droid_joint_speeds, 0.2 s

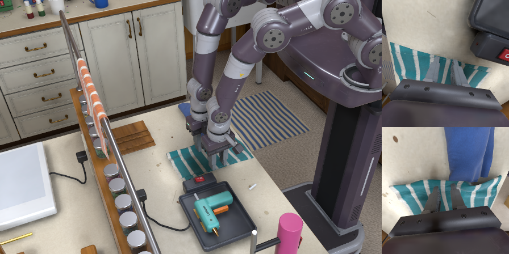R joints -18 68 7 92 12 12 -90, 446 -51 820, 0 5 -100, -99 -12 -1, 28. L joints -19 46 52 61 7 20 -71, 436 46 820, 0 -5 -100, 99 11 0, 30. Torso joints 809. Base. Camera 823 925 1780, -25 -72 -64, -93 36 -4

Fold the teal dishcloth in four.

[0.00, 0.00, 0.00, 0.00, 0.00, 0.00, 0.00, 0.72, 0.00, 0.00, 0.00, 0.00, 0.00, 0.00, 0.00, 0.68, 0.000, 0.000, 0.000, 0.00]
